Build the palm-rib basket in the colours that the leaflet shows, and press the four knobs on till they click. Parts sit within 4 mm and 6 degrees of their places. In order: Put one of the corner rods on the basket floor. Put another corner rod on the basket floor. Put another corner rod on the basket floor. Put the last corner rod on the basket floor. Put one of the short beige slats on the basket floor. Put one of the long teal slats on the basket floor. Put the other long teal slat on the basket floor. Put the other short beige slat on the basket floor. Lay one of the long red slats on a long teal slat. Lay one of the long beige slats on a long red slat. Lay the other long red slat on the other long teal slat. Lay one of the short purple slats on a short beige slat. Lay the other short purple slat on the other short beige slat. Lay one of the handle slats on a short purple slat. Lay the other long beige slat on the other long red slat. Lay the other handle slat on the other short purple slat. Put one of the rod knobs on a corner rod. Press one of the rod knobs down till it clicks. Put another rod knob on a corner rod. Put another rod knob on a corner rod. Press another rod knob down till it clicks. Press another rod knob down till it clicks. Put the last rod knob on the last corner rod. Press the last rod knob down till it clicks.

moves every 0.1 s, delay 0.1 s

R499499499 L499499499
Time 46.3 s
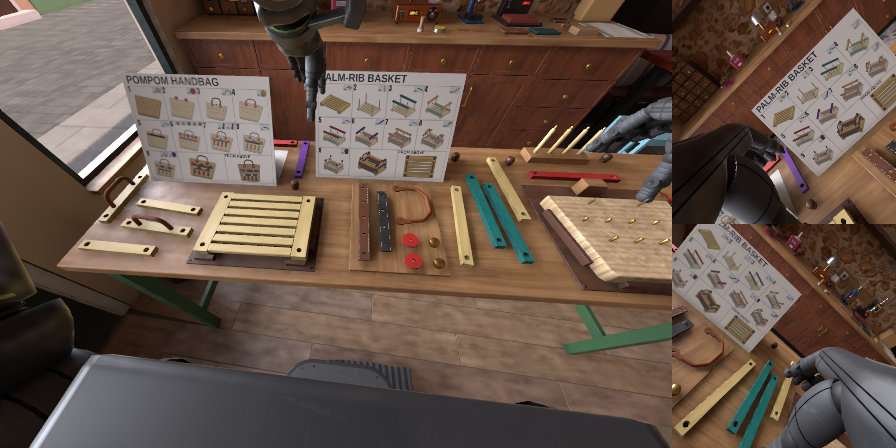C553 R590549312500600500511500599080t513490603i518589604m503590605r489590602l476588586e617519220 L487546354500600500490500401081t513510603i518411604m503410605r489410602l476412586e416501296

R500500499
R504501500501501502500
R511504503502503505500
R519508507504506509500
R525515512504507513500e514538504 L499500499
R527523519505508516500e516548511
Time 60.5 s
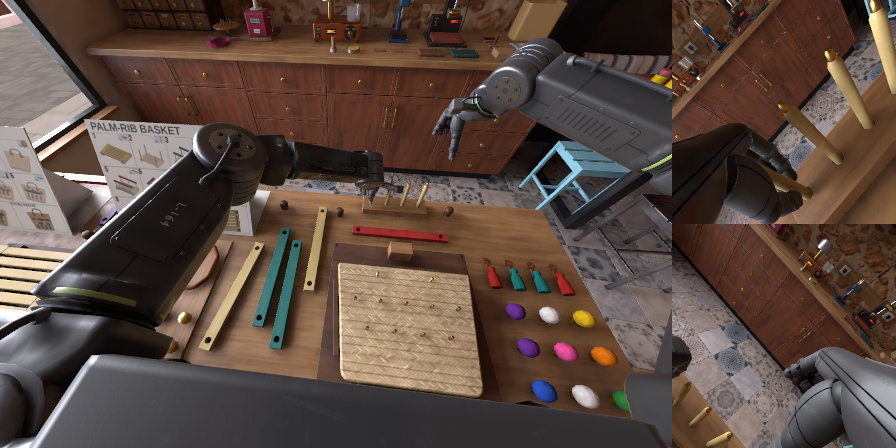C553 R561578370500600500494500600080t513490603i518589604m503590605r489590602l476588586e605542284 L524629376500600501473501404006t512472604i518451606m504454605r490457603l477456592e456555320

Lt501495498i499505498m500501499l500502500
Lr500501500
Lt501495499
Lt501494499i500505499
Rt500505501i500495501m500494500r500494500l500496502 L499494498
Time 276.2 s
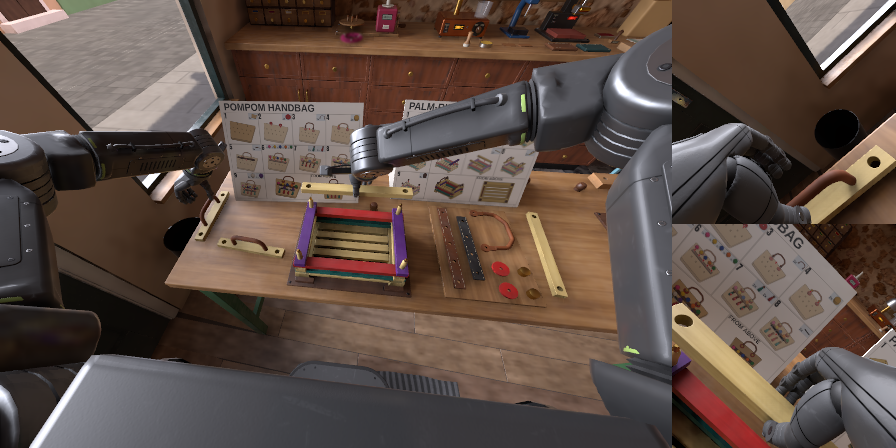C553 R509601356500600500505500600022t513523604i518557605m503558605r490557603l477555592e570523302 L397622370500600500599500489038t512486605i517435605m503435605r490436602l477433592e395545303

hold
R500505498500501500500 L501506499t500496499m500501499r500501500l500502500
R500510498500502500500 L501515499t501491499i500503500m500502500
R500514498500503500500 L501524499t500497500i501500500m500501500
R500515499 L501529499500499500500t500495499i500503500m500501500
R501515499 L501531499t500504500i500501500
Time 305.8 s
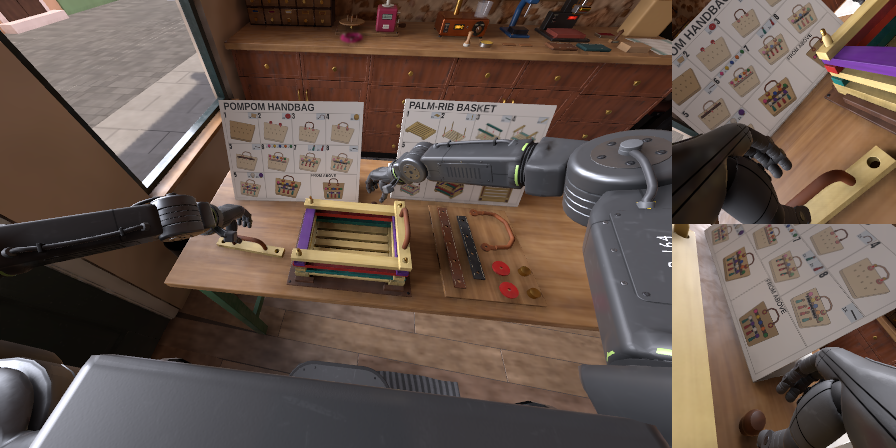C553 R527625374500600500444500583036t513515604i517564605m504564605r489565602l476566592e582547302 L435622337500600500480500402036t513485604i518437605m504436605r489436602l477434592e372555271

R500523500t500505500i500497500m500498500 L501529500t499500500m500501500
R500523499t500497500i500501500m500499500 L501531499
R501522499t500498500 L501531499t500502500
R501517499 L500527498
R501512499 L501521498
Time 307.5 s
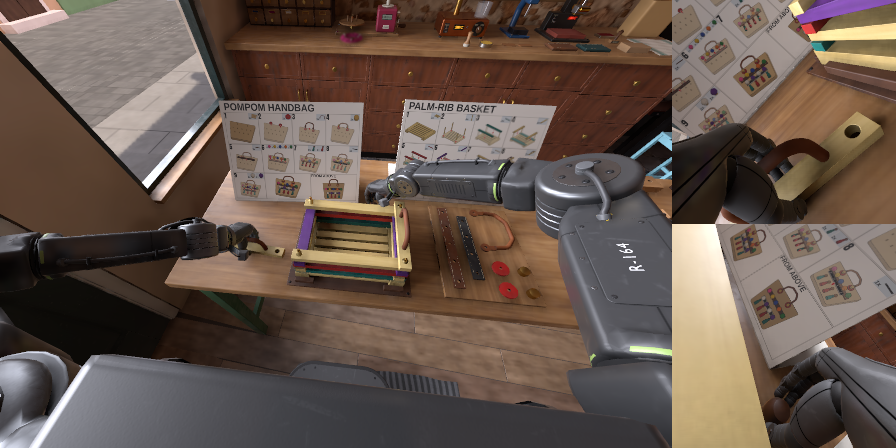C553 R527637375500600500444500583025t513520604i517559606m503558605r489558602l477560592e579556304 L435640337500600500480500402026t513480604i518442606m504442605r489443602l477442592e375560277

Rt501511498i500493498m500496499 Lt501488497i500507498m500504499l500505500
Rt501511497r500498500l500497500 Lr500503499
Rt501511497i500494499m500496499r500498500l500497500 Lr501504499
hold
Ri500493499m500495499 Lr501503499
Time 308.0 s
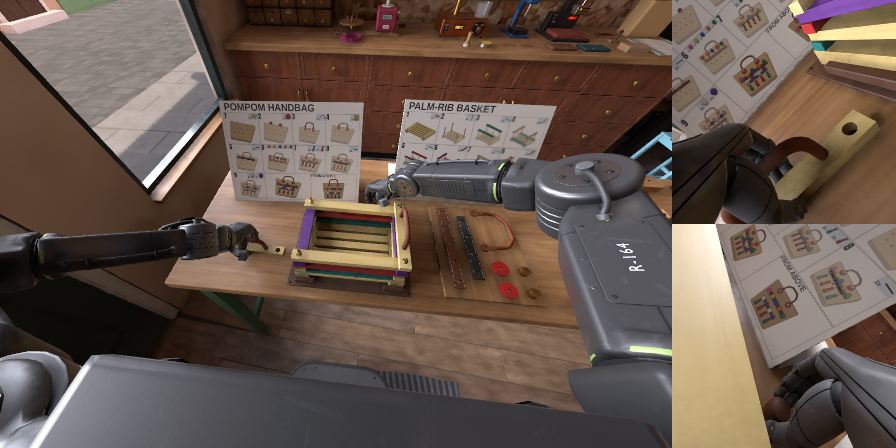C553 R527637374500600500444500583021t513523604i518557605m503557605r489552602l477553592e579556304 L435640337500600500480500402022t514479604i518444605m503444605r489446603l477447592e375560277

Lt499489498r500503499
hold
hold
hold
L501489499500501501500
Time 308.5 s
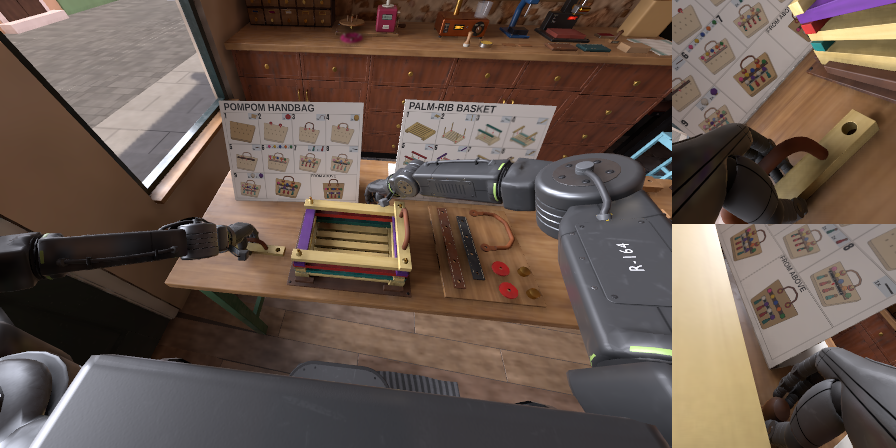C553 R527637375500600500444500583021t513523604i518557606m503556606r489551602l477552592e579556304 L435640337500600500480500402022t514479604i518444605m503444605r489446603l477447592e375560277

L501476499500503501500
L503458499500513500500
L505446499500523500500
L511439500500534500500
L517439500500540500500
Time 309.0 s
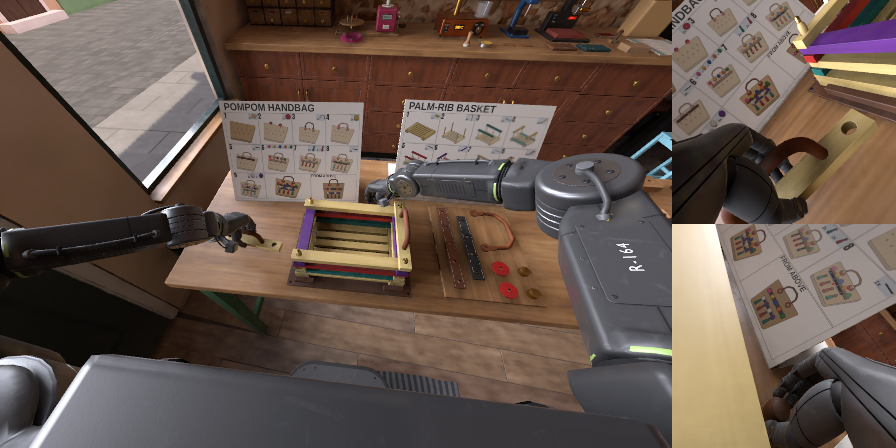C553 R527637374500600500444500583021t513523604i518556606m503556605r489551602l477552592e579556304 L436627337499600500465500406022t514479604i518444605m503444605r489446603l477447592e373556273

L525444501500544499500
L532449501500545499500
Re499501501 L539457501500545499500t498489497e512485529
L544464500500545499500e518485539
L550471500500545499500e525486547
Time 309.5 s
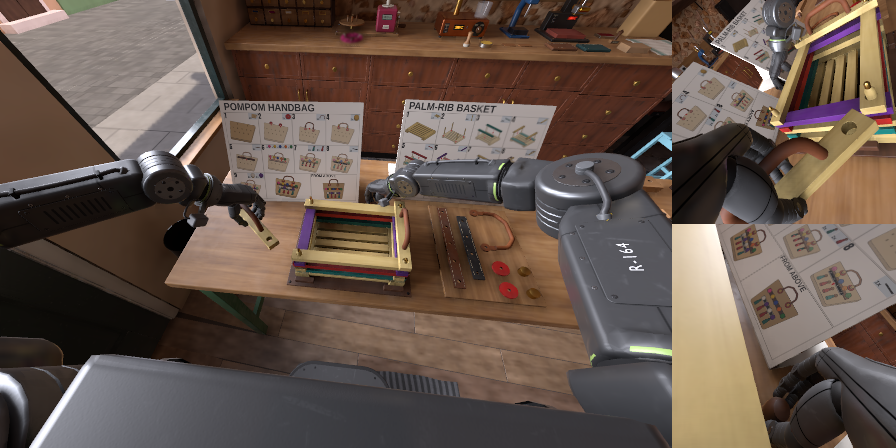C553 R527637375500600500444500583021t513523604i518556606m503556605r489551602l477552592e579556304 L449605338499600500414499448022t513479604i518444605m503444605r489446603l477447592e375549277

L555477500500545499500e532487552
L560481500500545499500
L561485500500542499500
L552494500500534499500
L539504499500525499500
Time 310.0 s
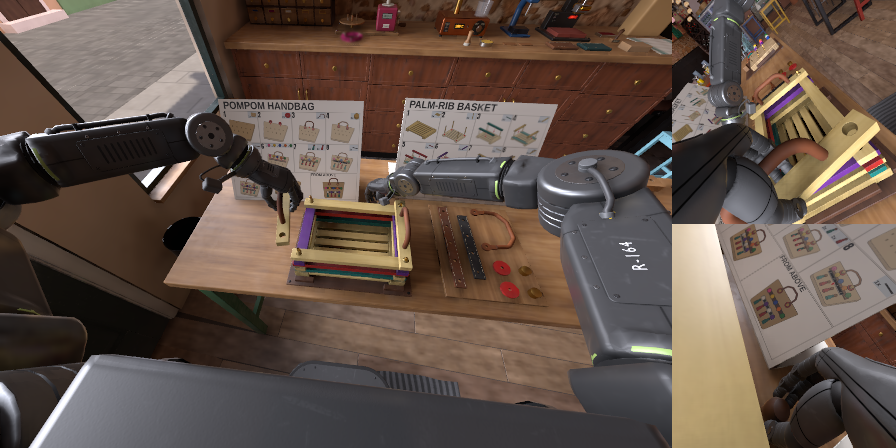C553 R527636374500600500444500583021t513523604i518556606m503556605r489551602l477552592e579555303 L471597338499600500400500506022t513479604i518444605m503444605r489446603l477447592e389545298

L522507499
L510505498
L503502499501502500500
hold
hold
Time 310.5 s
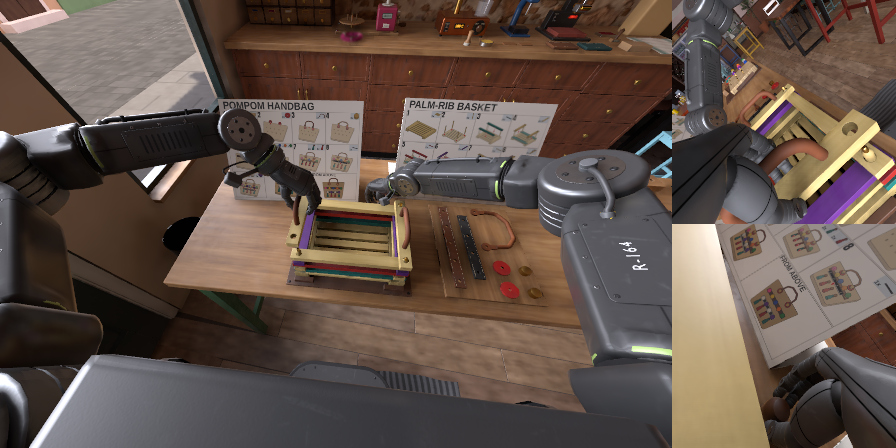C553 R527636374500600500444500583021t513523604i518556606m503556605r489551602l477552592e579555304 L477599338500600500402500518022t513479604i518444605m503444605r489446603l477447592e394546303

hold
L501504498
L502510497501499500500
L502514497501498500500
L501516497
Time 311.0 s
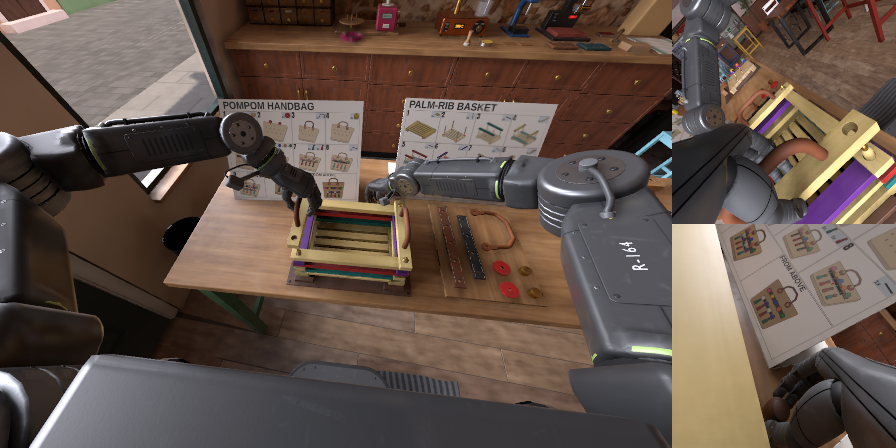C553 R527636374500600500444500583021t513523604i518556606m503556605r489551602l477552592e579555304 L477602338500600501402500518022t513479604i518444605m503444605r489446603l477447592e394547303

L501516498
L500515498
L500513499
L500512499e502503502
hold
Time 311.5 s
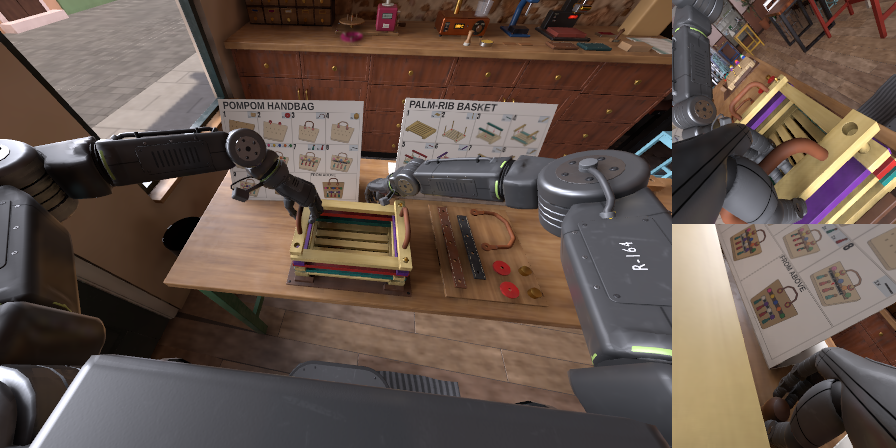C553 R527636374500600500444500583021t513523604i518556606m503556605r489551602l477552592e579555304 L477608337500600501401500517022t513479604i518444605m503444605r489446603l477447592e394549303

hold
R500500498
hold
hold
L501504498
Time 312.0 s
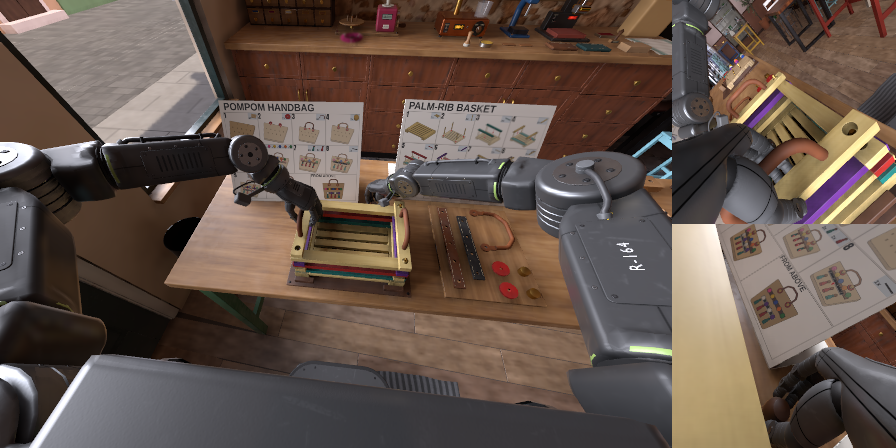C553 R527637374500600500444500583021t513523604i518556606m503556605r489551602l477552592e579555304 L477610337500600501401500517022t513479604i518444605m503444605r489446603l477447592e395551303

L500507498
L500510498500499500500
Ri499493498m501495498 L500509499
L500506499
hold
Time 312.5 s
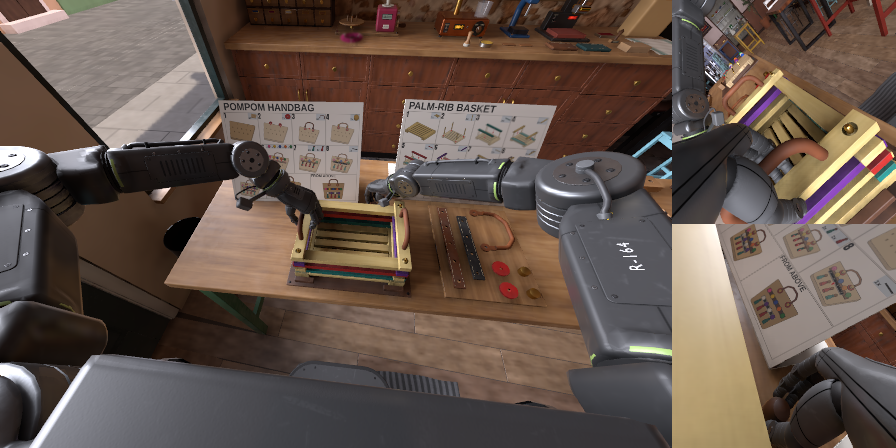C553 R527637374500600500444500583021t513523604i518556605m503556605r489551602l477552592e579555304 L477614337500600501401500516022t513479604i518444605m503444605r489446603l477447592e395552303

hold
hold
Lt498492498i500504500
R500498498 Lt499497500i500501500m500501500r500501500
R500489498 L500498499t500501500i500499500m500499500r500499500
R500478498 L500495499t500501500m500498500r500498500l500498500
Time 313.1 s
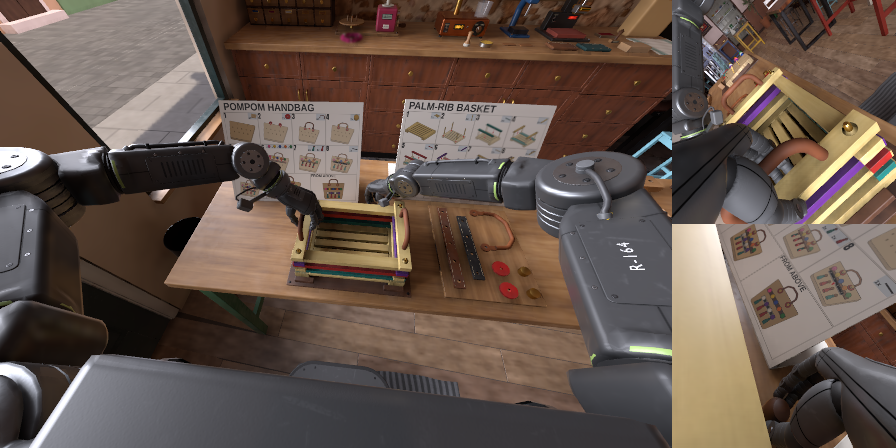C553 R527637374500600500444500583021t513522604i518556605m504556605r489551602l477552592e579555303 L477614337500600501401500516024t513480605i518444605m503444605r489445603l477447592e395552303

R500462497501496500500 L500485498t500502500i500498500m500497500r500498500l500497500
R499448494501492500500e514476493 L501472498t500502500i500497500m500497500r500497500l500496500e499496501
R496436486500487500500e519472490 L501457499t500505500i500494500m500494500r500493500l500492500e499482498
R492430477500482500500e521470487 L501447503t500505500i500494500m500494500r500491499l500489500e500477499
R486432463499478500500e523471484 L502444520e511475507
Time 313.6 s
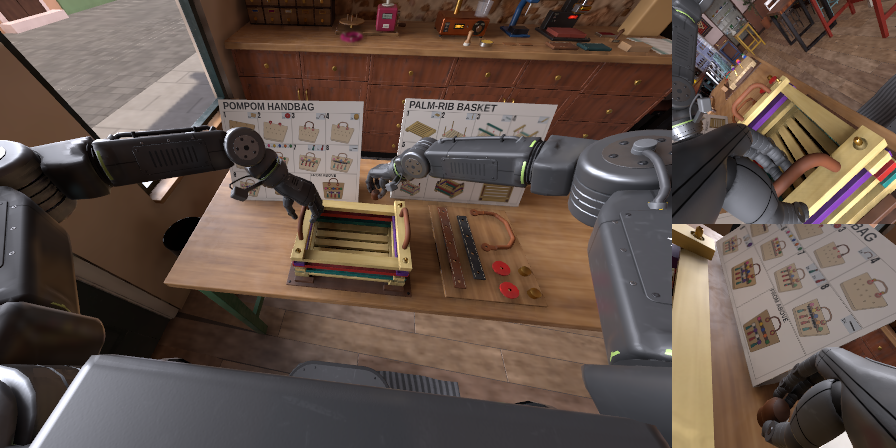C553 R526619372500600501437500577021t513522604i518556605m504556605r489551602l477552592e584547301 L477604337500600501401500516032t513484605i518439605m503439605r489440603l477441592e394550302

R480440449499476500500e523474483 L504449540499499500500e523482515
R474454438499474500500e520480483 L507462559e535490525
R469466431499473500500e516485486 L508477566499498500500e543496528
R463474430499472501500e509488491 L507495556
R456478432499472501500 L505506539
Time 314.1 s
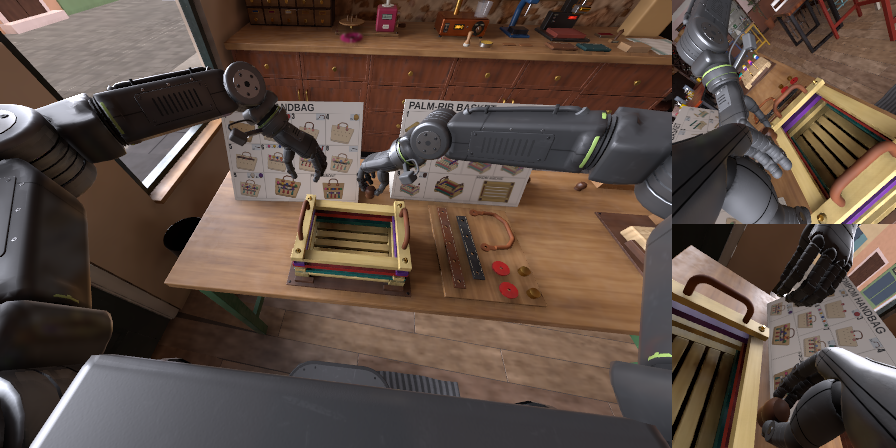C553 R515598348500600501413500548021t513522604i518556605m504556605r489551602l477552592e593535294 L479588358500600499401500514038t513486605i518436605m503436605r489434602l477434592e406543311

R447479437499472500500 L502509521
R439480443499473500500
R433481450499474500500e460494522
R430485456499475500500e452496524
R433498462499478501500e449502524
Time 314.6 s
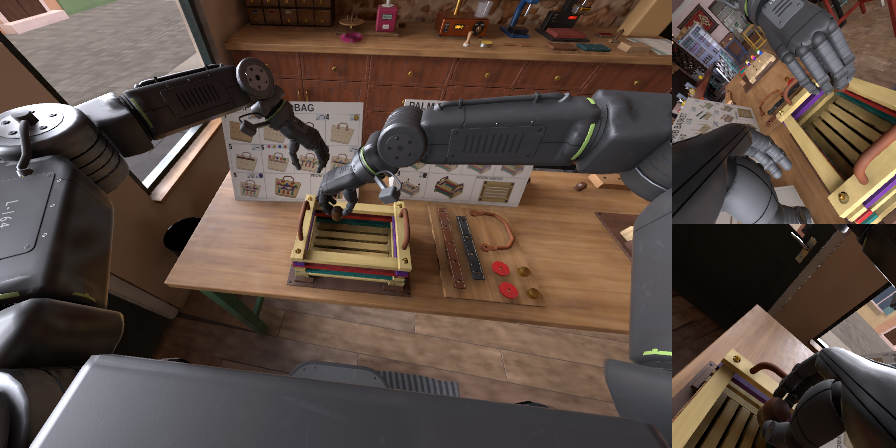C553 R491590326501600501401500513021t513522604i518556605m504556605r489551602l477552592e582531299 L480590364500600499401500514038t513486605i518436605m503436605r489434602l477434592e410544313

R440511468499482501500
R458521477499486501500
R475525485500491501500
R490519493500495501500
hold
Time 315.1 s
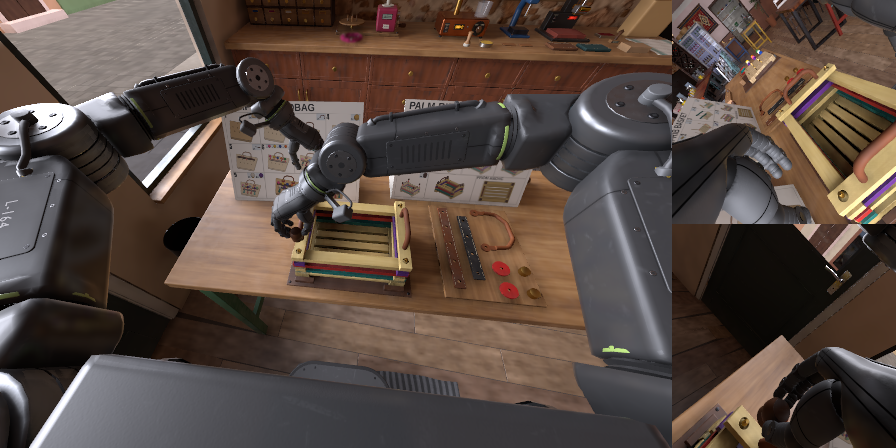C553 R475597318500600500400500494021t513522604i518556605m504556605r489551602l477552592e569536306 L480590364500600500401500514038t513486605i518436605m503436605r489434602l477434592e410544313

R500503498
hold
hold
hold
R500505499
R500511498
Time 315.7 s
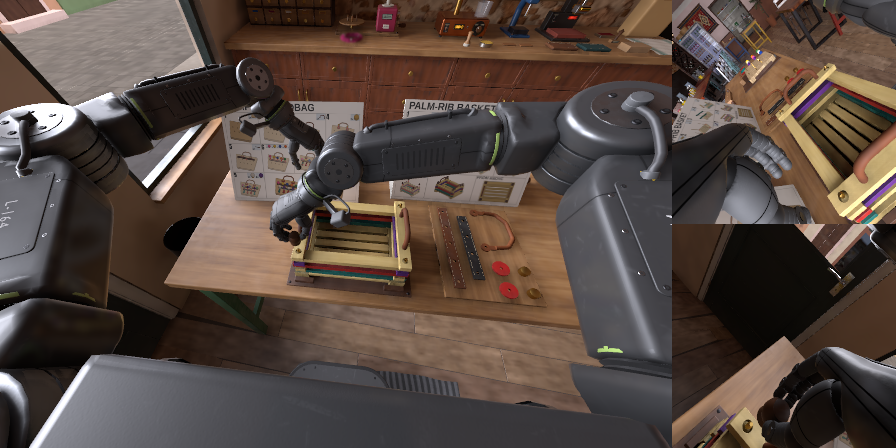C553 R474598318500600500400500494021t513522604i518556605m504556605r489551602l477552592e568537306 L480590364500600500401500514038t513486605i518436605m503436605r489434602l477434592e410544313

R500516498
R501518499
R501515499e497507502
R501512499
R501509499
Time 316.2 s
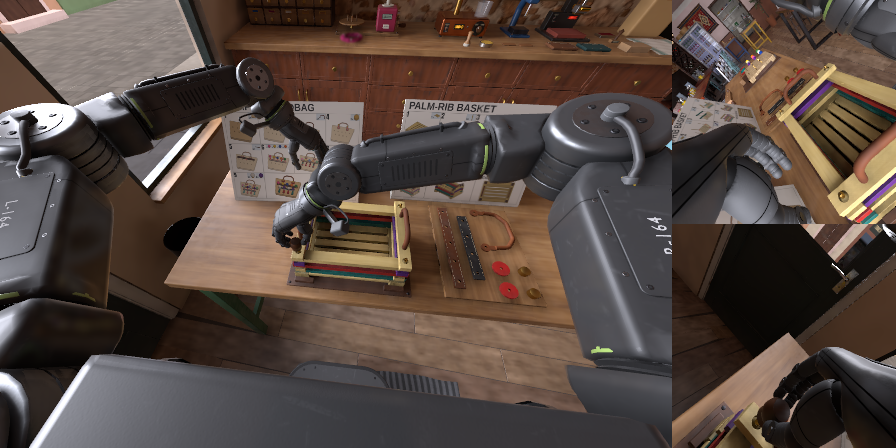C553 R474605318500600500400500494021t513522604i518556605m504556605r489551602l477552592e567540307 L480591364500600500401500514038t513486605i518436605m503436605r489434602l477434592e410544313

R501508499
R501507499
R501506499
hold
hold
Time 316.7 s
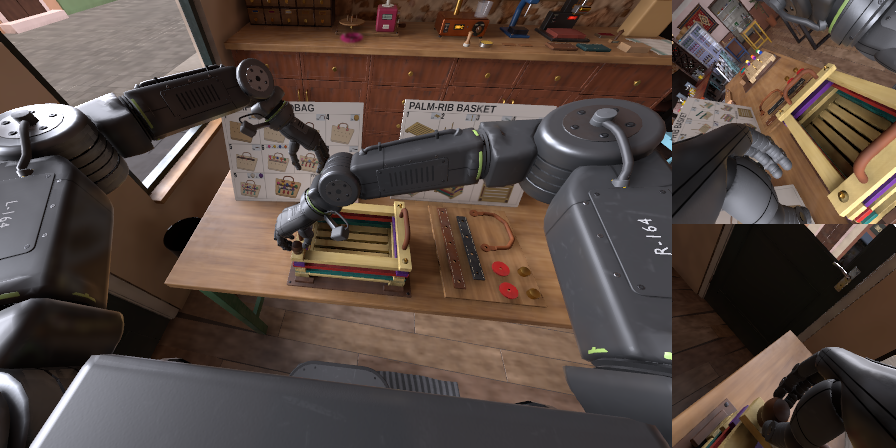C553 R474607318500600500400500494021t513522604i518556605m504556605r489551602l477552592e567541307 L480591364500600500401500514038t513486605i518436605m503436605r489434602l477434592e410545313

hold
R500500499t500508499i499495499m500497499
R500499499t500503500i500498500m500499500
R501497499t500499500i500501500m500501500r500501500l500501500
R501495499i500501500r500502500l500502500
R499489499t500498500i500502500m500502500r500503500l500503500
R495485499t500498500i500503500m500503500r500503500l500503500
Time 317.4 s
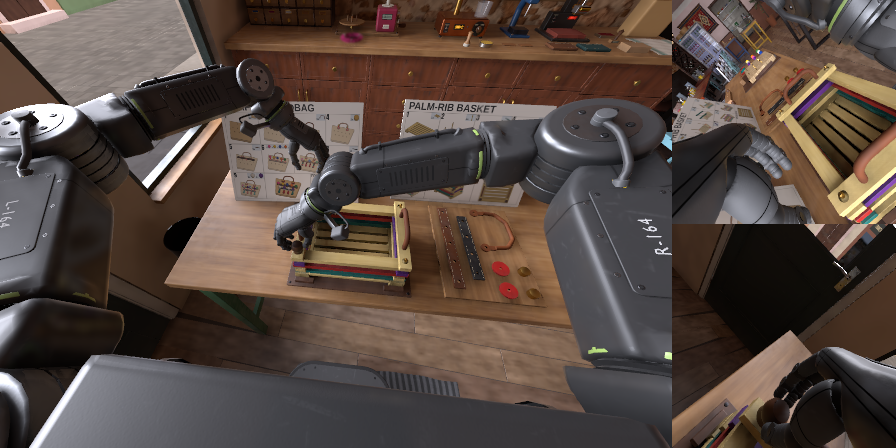C553 R474606318500600500400500494024t513520604i518558606m504557605r489553602l477554592e567541307 L480591364500600500401500514038t513486605i518436605m503436605r489434602l477434592e410545313

R486486498t500494500i500506500m500506500r500507500l500507500
R479491497i500506500m500507500r500510500l500511500
R482498497r500510500l500510500
R489504498
R497507499e495502501
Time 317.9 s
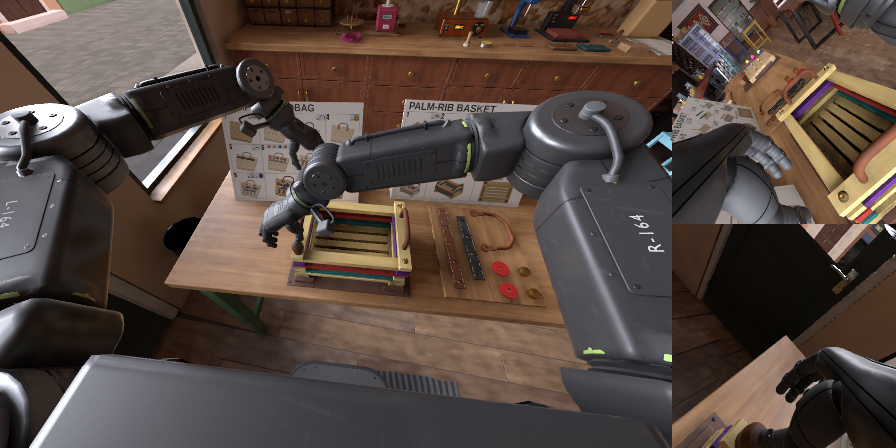C553 R468603318500600500400500494037t513515604i518564606m503565605r489564602l477566592e562540308 L480591364500600500401500514038t513486605i518436605m503436605r489434602l477434592e410544313

R500508499l500501500
R502510499
R501510499
R501510500t500499501
R501508500
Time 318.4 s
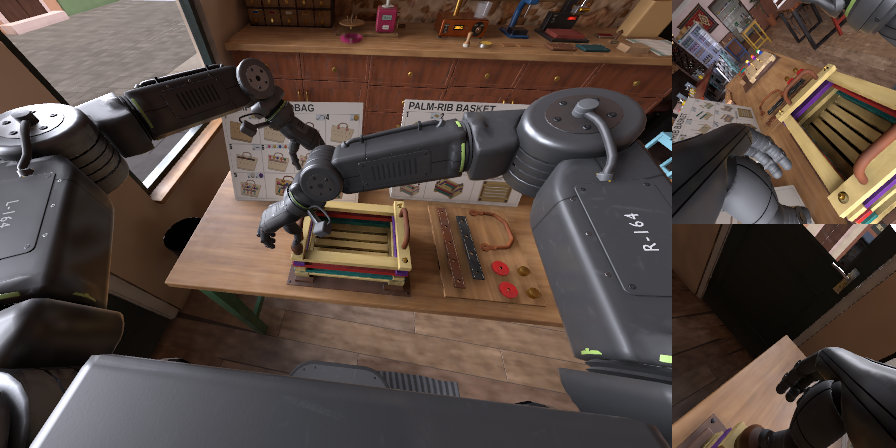C553 R468604318501600500400501494037t513515604i518564606m503565605r489565602l477567592e560539309 L480590364500600500401500514038t513486605i518436605m503436605r489434602l477434592e410545314

R502503500
R502497499t499498501
R501496499
R501496499
hold
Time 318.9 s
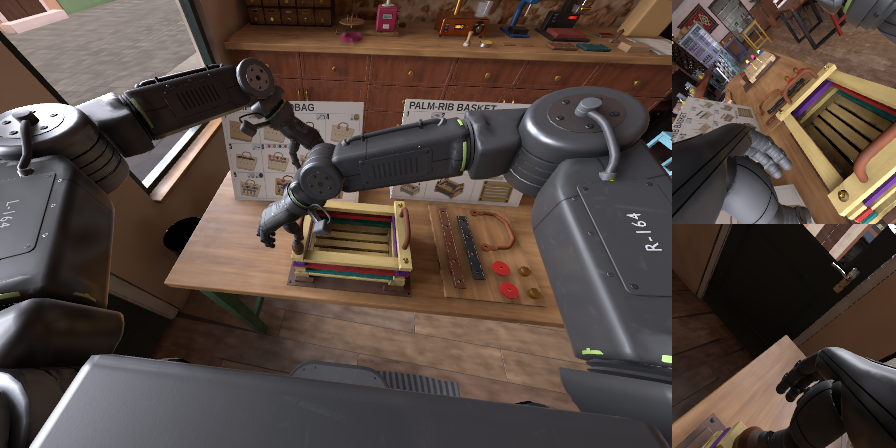C553 R468603318500600500400500494039t512513605i518564606m503565605r489565602l477567592e561539308 L480590364500600500401500514038t513486605i518436605m503436605r489434602l477434592e410544313

Rt500501500
R501499498
hold
hold
R501488499500501500500
R504475500500503500500
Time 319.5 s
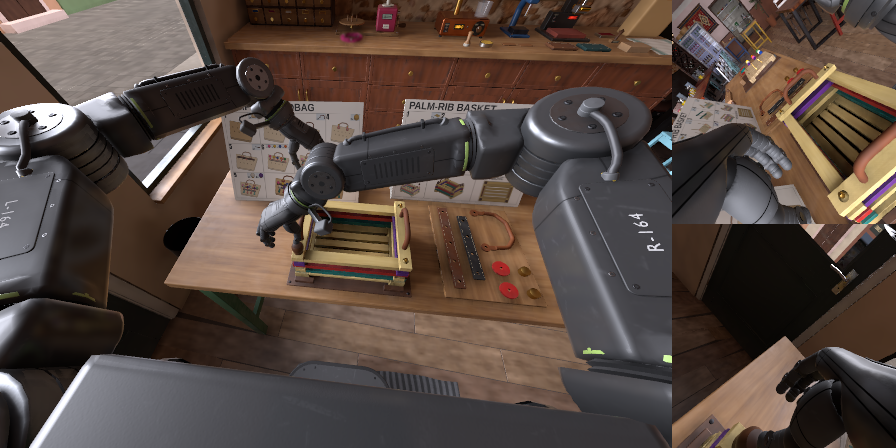C553 R468602318500600500400500494038t512514605i518564606m503565605r489565602l477567592e562538308 L480590364500600500401500514038t513486605i518436605m503436605r489434602l477434592e410544313

R516459506500507500500e517477492
R530452514500512500500e531471486
R550460525500517500500e545475481
R564474533500520500500
R574490538500523500500
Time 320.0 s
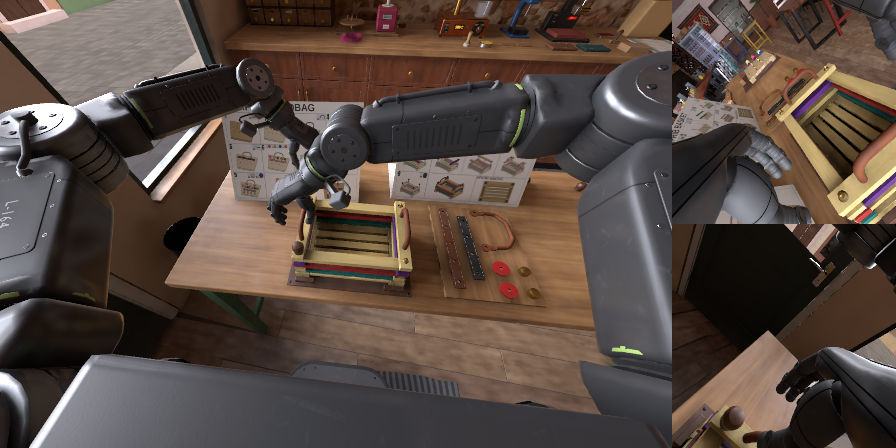C553 R481587325499600500401499511038t512514605i518564606m503565605r489565602l477567592e575529302 L480590364500600500401500514038t513486605i518436605m503436605r489434602l477434592e410544313

R578502540500525500500
R579508540500527499500e550504473
R579511540500528499500e543503473 L502499498500499500500
R579512539500529499500e538503473 L510499498501496500500
R579513538500530499500e534505474 L522498499501492500500
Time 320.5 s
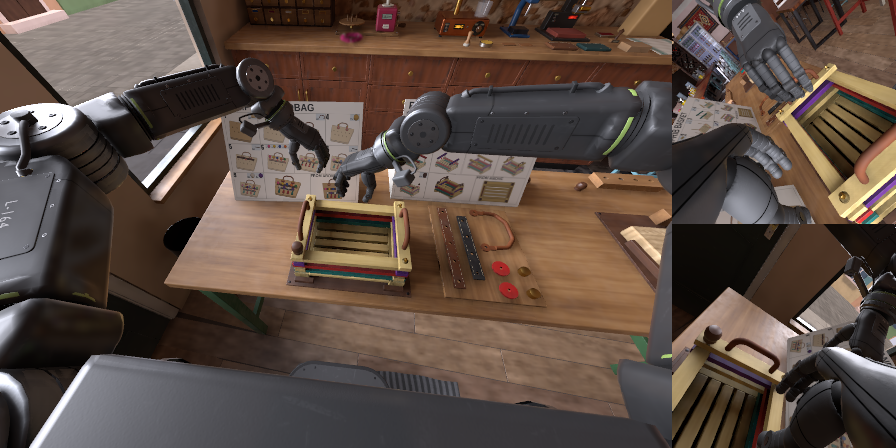C553 R509589339499600500410499543038t512514605i518564606m503565605r489565602l477567592e591530293 L480590364500600500401500513038t513486605i518436605m503436605r489434602l477434592e410544313

R581513535500531499500e531507475 L541497500500484500500
R583513532500531499500e528506475 L556496500500477500500
R584513528500531499500e526506475 L567496499500469499500
R585513525501532499500e523507476 L573495499501464499500
R586513521501532499500e521508477 L575495498501461499500
